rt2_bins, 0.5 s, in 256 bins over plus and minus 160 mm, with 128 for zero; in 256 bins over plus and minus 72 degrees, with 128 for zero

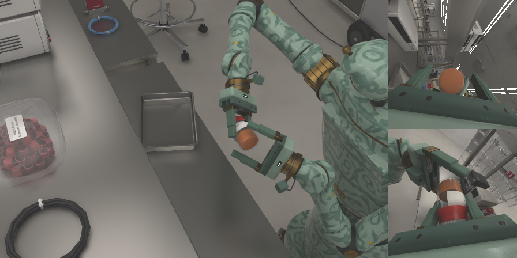R 490 -109 263, 37 83 -42, 74 1 67, 55. L 495 -80 276, 65 -71 27, -37 1 93, 93. Camera 941 597 1170, -28 -63 -73, -91 42 -1

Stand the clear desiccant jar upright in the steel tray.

0 138 45 118 102 124 133 151 135 172 119 165 132 126 39
